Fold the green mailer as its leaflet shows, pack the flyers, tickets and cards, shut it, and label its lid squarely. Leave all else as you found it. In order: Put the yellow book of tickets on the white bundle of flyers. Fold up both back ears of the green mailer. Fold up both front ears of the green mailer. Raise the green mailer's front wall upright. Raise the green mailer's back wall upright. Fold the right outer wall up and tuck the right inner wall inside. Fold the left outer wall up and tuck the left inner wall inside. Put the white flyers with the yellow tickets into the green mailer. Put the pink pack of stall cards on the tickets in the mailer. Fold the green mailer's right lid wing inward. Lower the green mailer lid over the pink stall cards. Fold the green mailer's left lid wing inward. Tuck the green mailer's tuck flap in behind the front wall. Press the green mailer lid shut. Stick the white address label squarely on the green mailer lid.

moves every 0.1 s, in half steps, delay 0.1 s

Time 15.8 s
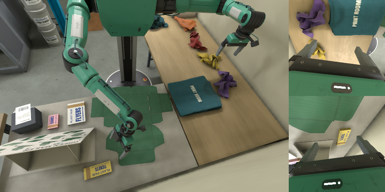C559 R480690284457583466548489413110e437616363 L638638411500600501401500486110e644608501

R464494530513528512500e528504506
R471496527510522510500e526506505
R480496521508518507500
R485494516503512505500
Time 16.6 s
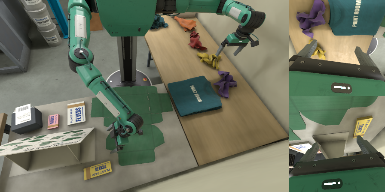C559 R473689291445582483530501404110e441617364 L638638411500600501401500486110e644608500

hold
R497498503
R495498505
hold
R497496503
hold
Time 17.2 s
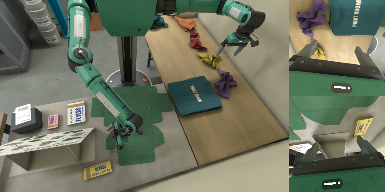C559 R473689291445582483530501405110e440616363 L638638411500600501401500486110e644608500

hold
B502500500
B510500500
B522500500
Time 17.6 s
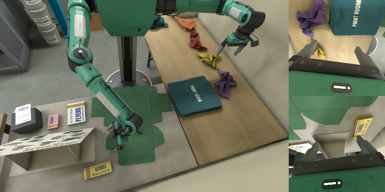C559 R473688291445582483530500405110e440616362 L638637411500600500401500486110e644608499

B535500500
B544500500
B548500500
B546500500
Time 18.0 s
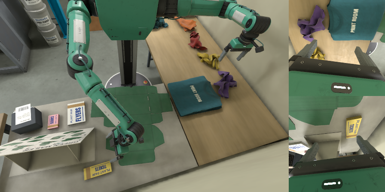C559 R475689275445582483530501404110e443617345 L640638395500600501401500486110e647608482

B538500500
B527500500
B513500500
hold
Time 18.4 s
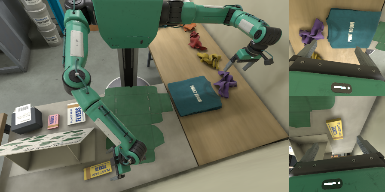C559 R477689260445582484530501405110e444616333 L642638381500600501401500486110e648609471

hold
hold
hold
hold
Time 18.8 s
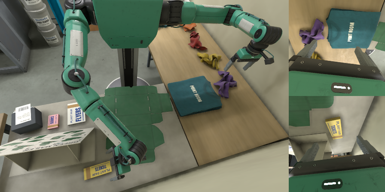C559 R477688261445582483530500405110e444616333 L642637382500600500401500486110e648608470

hold
hold
hold
hold
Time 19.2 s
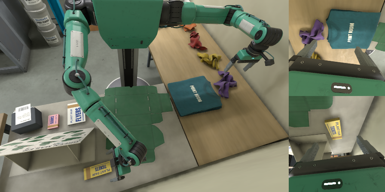C559 R477689261445582483530501405110e444616333 L642638381500600501401500486110e648608470

hold
R475524497500500500487
R452548494500500500474
R437562493
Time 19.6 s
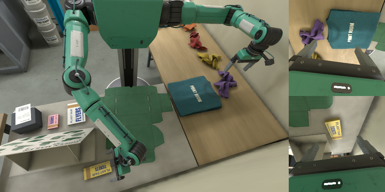C559 R474692260445582483530501405095e442619333 L643638381499600501401500486110e648608470

R441560492500500498489
R445558494
R452552494
R462548494
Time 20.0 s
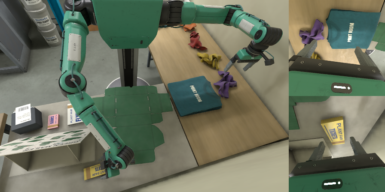C559 R462707258445582484530501404073e437626334 L642638381500600501401500486110e648608470

R472538494498500500500
R485526499
R494512501
R497506503
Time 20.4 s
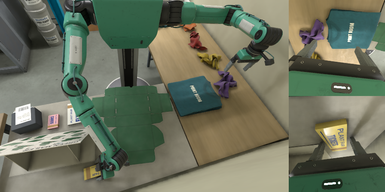C559 R458712257445582483529500404073e438630335 L642638381500600501401500486110e648608470

hold
hold
R497506503500500500477
hold
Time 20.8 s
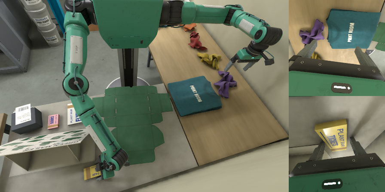C559 R458712257445582483529500404060e438630336 L642638381500600501401500486110e648608470

hold
hold
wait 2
R503486505
R510466510e492472492
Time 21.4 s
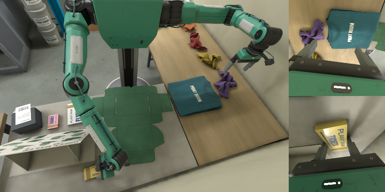C559 R458712257445582483529500404054e438630335 L642638381500600501401500486110e648608470

R529452518
R544454531
R558460540
R563464544
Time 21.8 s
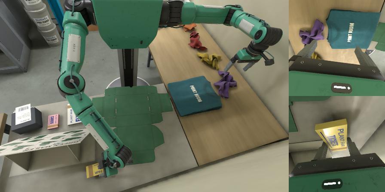C559 R465704261445582483530500404054e436623333 L642637381500600501401500486110e648609470

R565468545
R558470540
R535480527
R513490512
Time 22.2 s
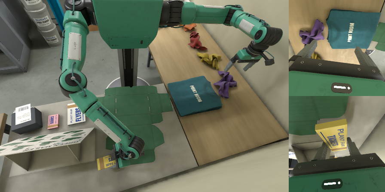C559 R479698269445582483530500405054e440621333 L642638381500600501401500486110e648608470

hold
R496498501
hold
hold
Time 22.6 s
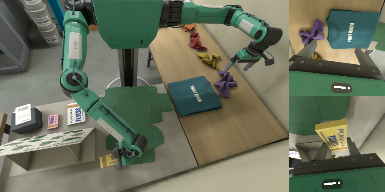C559 R479697270445582483529500404054e440621333 L642638381500600501401500486110e648608470

B496500500
B484500500
B468500500
B455500500
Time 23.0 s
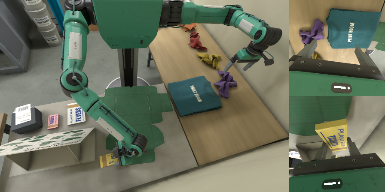C559 R479698273445582484529501404054e439620340 L642638384499600501401500486110e647609477

B448500500
B449500500
B457500500
B471500500
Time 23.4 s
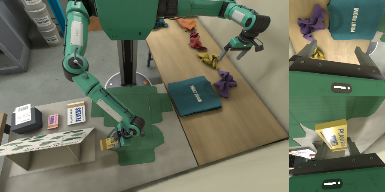C559 R476696296445582482530499404054e437621360 L639637408500600500401500486110e644608497

R499506494 B487500500
hold
hold
hold
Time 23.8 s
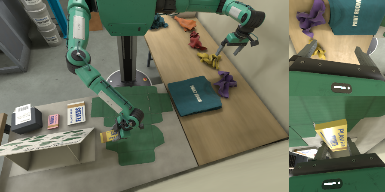C559 R475698300445582483530500404054e437621364 L638638411500600501401500486110e644608500

hold
hold
hold
hold
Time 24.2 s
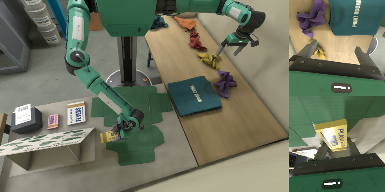C559 R475697300445582483530500404054e436621363 L638637412500600500401500486110e644608501

hold
hold
hold
R484496547500524500500
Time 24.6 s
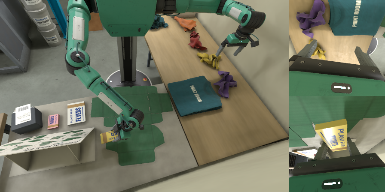C559 R475697300445582483530500404054e436621363 L638638411500600501401500486110e644608500

R471496592500548500500
R463496612500558500500
R461494613500560500500e440508499
R458496606500562500500e444488496
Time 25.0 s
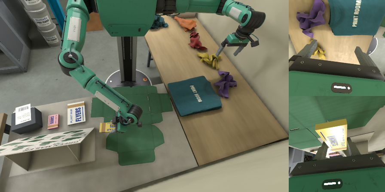C559 R470697318443582501498499400054e424622363 L638638411500600501401500486110e644608500

R452496597502562500500e443474494
R437498575502562500500e427484502
R418502555502562500500e412500509
R402506538500564500500
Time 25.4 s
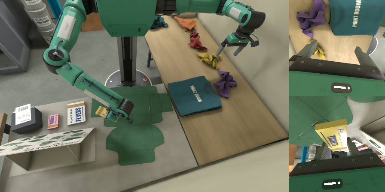C559 R459697336449582525455499411054e407619363 L638638411499600501401500486110e644608500

R395506527500564500500
R394506521500562500500
R395508517502558500500
R402508509500548500500e417502534
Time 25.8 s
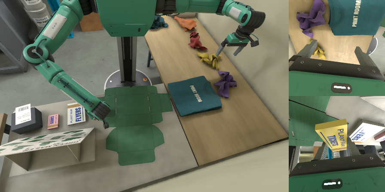C559 R437698341465582545420500440054e384621370 L638637411500600501401500486110e644609500

R408510500500538500500e437496528
R415510494500530500500
R418512491500528500500
R435520492500522500500
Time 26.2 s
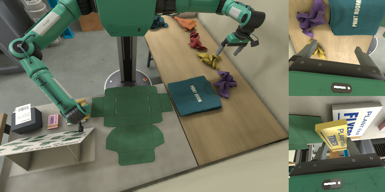C559 R419701341480582553407500464054e372621377 L638638411500600501401500486110e644609500

R452528494500514500500
R475532499500506500500
R492528500
R500518502
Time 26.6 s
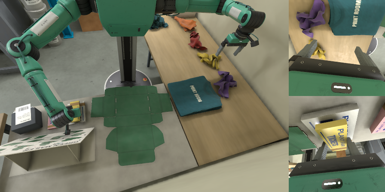C559 R410707340485582555404501473054e370624379 L638637411500600501401500486110e644608500

hold
R498504502498500500500
hold
R498504502498500500516
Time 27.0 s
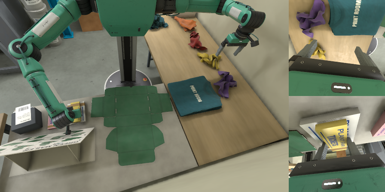C559 R410708339485582555404500473054e370624379 L638638411500600501401500486110e644608500

R498500502
R500490502
R506460499496500501500
R519430494491502498500e487464499
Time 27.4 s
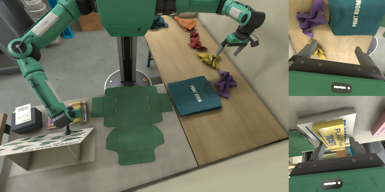C559 R411705339484582555404500473070e369623379 L638638411500600501401500486110e644609500

R553426499474506495500e475456508
R587436503459510491500e474462510
R606444507450512488500e479470509
R612446508448514489500e490474502
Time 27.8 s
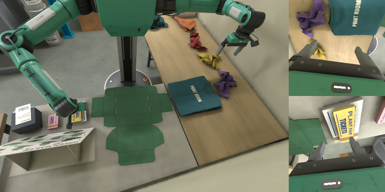C559 R427691339492594532402498479070e364614381 L638638412500600501401500486110e644608500

R614446508448514489500
R606450507452512488500
R567468506469506490500
R523488503
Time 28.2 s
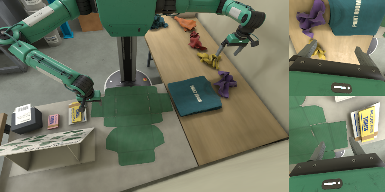C559 R448681340500600500401500487070e365611380 L638638411499600501401500486110e644609500

hold
hold
hold
hold
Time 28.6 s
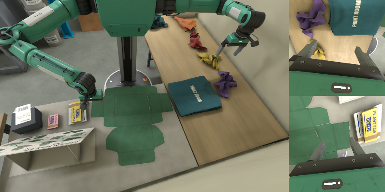C559 R448681340500600500401500487070e365611380 L638637411500600501401500486110e644609500

hold
L498500502
L498502502500498500500
L498504502500496502500
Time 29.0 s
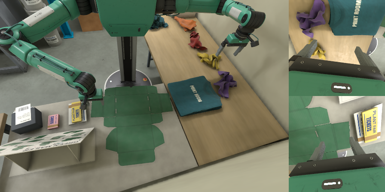C559 R448681340500600500401500487070e365611380 L638638411499600501401500485110e644609500

L499508504500496502500
L499512504498496502500
L499514504498494502500e498514500
L499518504501492504500e498520502
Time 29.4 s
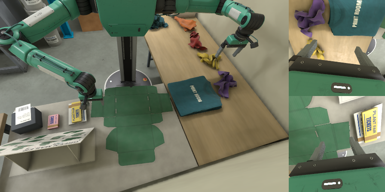C559 R448681340500600500401500487070e365611380 L638641412497600500402498482110e643610501

L499520504501492504500e498520500
L499526504499490504500e497520503
R498498502 L497528503499490506500e497522503
L494532501500490508500e496526501
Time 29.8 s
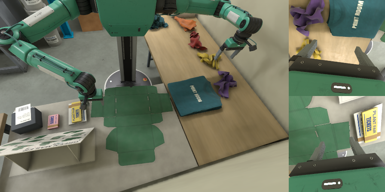C559 R448681340500600500401500487070e365611380 L639647412494600500403494475110e643615502

L491534498500490508500e496530499
L487538497500490508500e495532497
L484540493500490508500e496530491
L479544490500490508500e495534487
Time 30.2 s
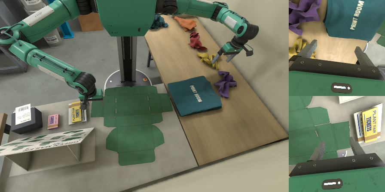C559 R448681340500600500401500487070e365611380 L636655411487599500406488468110e641622502

L474544485500492508500e495536485
L469546482500492510500e494538481
L464548477500492510500e493540477
L459548472501494512500e492544473
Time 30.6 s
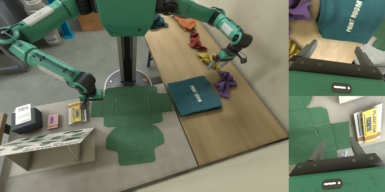C559 R448681340500600500401500487070e365611380 L630665407480598499409481462110e640631498

L454546467501496512500e492542465
L447544463500498510500e491540461
L440540458500498508500e493536457
L437538455500500508500e491538451
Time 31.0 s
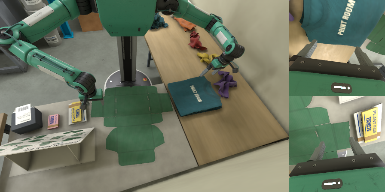C559 R448681340500600500401500487070e365611380 L620675399473596500412475460110e638640490

L432534451500502508500e490538445
L427530448500502508500e489534439
L423524449499504506500e488530435
L423520449499506504500e487524433
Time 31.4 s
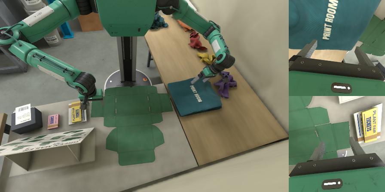C559 R448681340500600500401500487070e365611380 L605682388468595501412471462110e636646478

L421516448499506504500e487518429
L421512448500508502500e486514425
L422508452500508498500e487506423
L424504453499508496500e488500425
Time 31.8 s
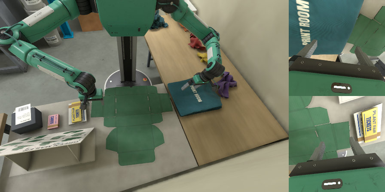C559 R448681340500600500401500487070e365611380 L588686377467594504411470467110e633649463

L427500457499510496500e486496425
L430498460499510494500e486490425
L435496463496510493500e487484429
L441494466496508493500e485480430
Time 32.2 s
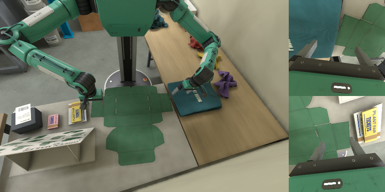C559 R448681340500600500401500487070e365611380 L572686367473596505407475474110e630647448

L446492469498508490500e485476434
L451492472497508488500e486472436
L458492475497508488500e487468439
L464492477497508488500e486470446
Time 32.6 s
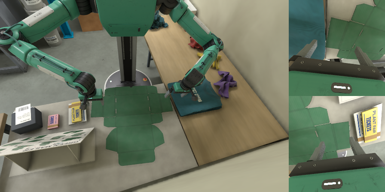C559 R448682340500600500401500487070e365611380 L563685361480598505404482479110e627641435

L469490480495506489500e487468452
L473492481495506489500e488468455
L478492484497506488500e487468458
L482492485497504488500e488470462
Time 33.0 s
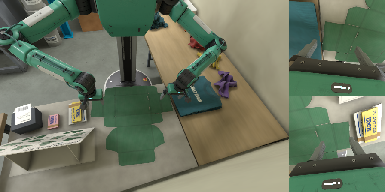C559 R448681340500600500401500487070e365611380 L557684357489599503402490485110e625634425

L487492487496502491500e489472468
L492492490496502491500e492474475
L494492491498502490500e491476475
L494494493498502492500e491480479
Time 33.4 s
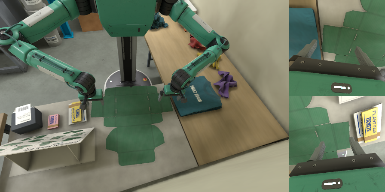C559 R448681340500600500401500487070e365611380 L555682354497600501401497486110e623628420

L497496495499502494500e492486483
L497494497497502497500e495488489
hold
hold
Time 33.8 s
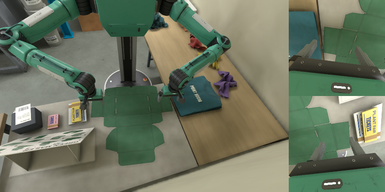C559 R448681340500600500401500487070e365611380 L555682353500600500401500488110e623625418

hold
hold
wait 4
R502530483498500500477 L503532487500500498465
R505564466498502500460 L506566470500500498460
